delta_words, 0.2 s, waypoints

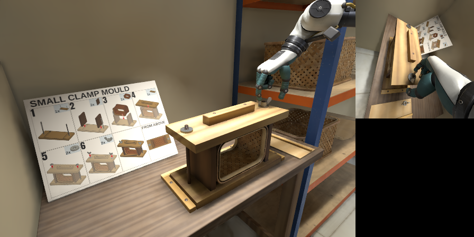R 283 160 570, 0 100 0, -100 0 -8, 37, tips 15 11 124, 16 81 126, 6 44 74, -10 40 66, -22 39 59. Base. Camera 379, -2 36 93, 100 6 0

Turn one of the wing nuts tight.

R left 9 up 13 away 3 tipaway 0 open 2t500500500i499504500m500500500r500500500l500500500 B500500500
